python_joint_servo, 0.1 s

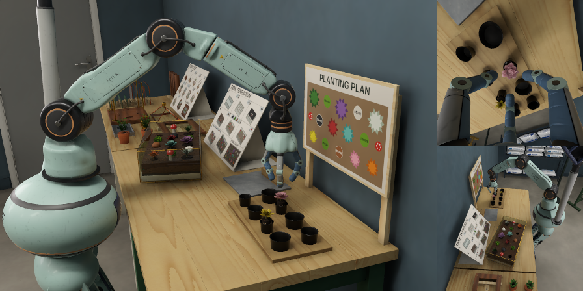R joints 21 45 75 2 55 38, 568 -214 124, 0 0 -100, 50 -87 0, 50, tips 0 -33 147, 29 17 147, -29 16 146. Torso joints 317. Base. Camera 60 -1293 626, 27 91 -32, 95 -30 -4
arm.servo_j([0.358, 0.788, 1.318, 0.031, 0.963, 0.671])
arm.gripper.move(0.050)
arm.move_thumb(0.000, -0.033, 0.147)
arm.move_index(0.029, 0.017, 0.147)
arm.move_middle(-0.029, 0.016, 0.146)
torso.move(0.317)
base.move(0.000, 0.000, 0.000)

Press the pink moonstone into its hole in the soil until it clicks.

arm.servo_j([0.357, 0.794, 1.318, 0.030, 0.956, 0.672])
arm.move_middle(-0.029, 0.017, 0.147)
